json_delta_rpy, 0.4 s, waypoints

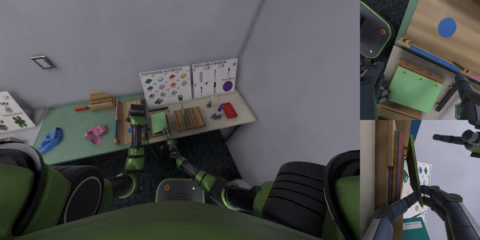R 516 124 825, 88 43 20, -27 11 96, 0, tips 0 -8 143, 12 7 146, -12 7 146. L 532 279 901, 0 0 -100, 82 57 0, 126, tips 0 75 145, 12 -74 147, -12 -74 147. Base. Head 2 58. Camera 102 3 1648, 52 1 -85, 3 -100 0

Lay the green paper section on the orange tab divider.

{"right": {"position": {"x": -0.3, "y": -0.5, "z": -0.6}, "rotation": {"roll": -0.1, "pitch": 1.4, "yaw": 0.1}, "thumb": {"thumb_x": 0.0, "thumb_y": 24.1, "thumb_z": -14.0}, "index": {"index_x": 0.0, "index_y": -24.0, "index_z": -14.0}, "middle": {"middle_x": 0.0, "middle_y": -25.9, "middle_z": -15.0}}, "left": {"position": {"x": 0.0, "y": -0.6, "z": 0.9}}, "base": {"forward": 0.2, "left": -0.2, "turn_left": 0.0}}
